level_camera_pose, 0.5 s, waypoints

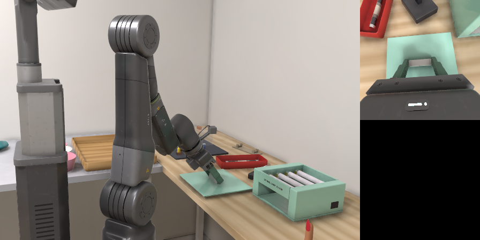R 130 451 1192, 56 79 24, 39 0 -92, 61. Base. Camera 480, 1 21 98, 100 -3 0
R533613548556579524539500408061 B500500500

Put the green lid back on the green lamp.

R532607548556579524539500408046
